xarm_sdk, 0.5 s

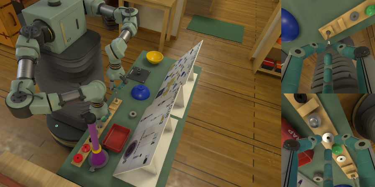R 447 -324 44, 0 -1 -100, -50 86 -1, 29, tips 0 -23 147, 19 11 146, -19 11 146. L 446 -142 130, 0 0 -100, 0 -100 0, 15, tips 0 18 146, 13 -7 145, -13 -7 145. Base. Camera 810 -808 915, -21 64 -74, 92 38 7
right.set_servo_cartesian([447.2, -324.5, 44.1, -179.6, -0.2, -149.8])
right.set_gripper_position(171)
right.move_thumb(0.0, -22.9, 146.5)
right.move_index(19.2, 10.8, 146.0)
right.move_middle(-19.1, 11.0, 146.0)
left.set_servo_cartesian([446.5, -142.2, 130.2, 180.0, 0.0, 0.1])
left.set_gripper_position(92)
left.move_thumb(0.0, 17.7, 145.8)
left.move_index(12.8, -7.3, 144.8)
left.move_middle(-12.8, -7.3, 144.8)
base.move(0.0, 0.0, 0.0)

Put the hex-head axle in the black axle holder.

right.set_servo_cartesian([447.3, -324.6, 44.0, -179.7, -0.2, -149.8])
right.set_gripper_position(181)
right.move_thumb(0.0, -23.3, 146.7)
right.move_index(20.1, 11.2, 146.3)
right.move_middle(-20.1, 11.4, 146.3)
left.set_servo_cartesian([444.4, -142.5, 105.1, 180.0, 0.0, 0.1])
left.set_gripper_position(131)
left.move_thumb(0.0, 19.3, 146.7)
left.move_index(16.7, -9.3, 146.3)
left.move_middle(-16.7, -9.3, 146.3)
base.move(0.0, -0.1, 0.0)
